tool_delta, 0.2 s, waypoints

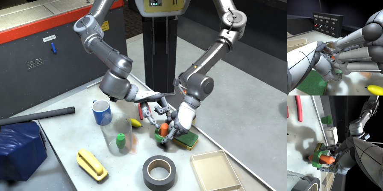R 39 666 604, 45 68 -57, 78 0 62, 25, tips 14 23 134, 16 80 136, 7 47 80, -11 43 71. L 44 725 594, -62 79 2, 5 2 100, 40, tips 12 -10 134, 17 -86 135, 7 -48 67, -11 -46 60. Camera 796, -3 66 75, 100 5 0

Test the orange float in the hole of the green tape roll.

R498501504497508488499t500500500i500500500m500500500r500500500 L497497505493499512485t500486499i501514498m500500501r500500500
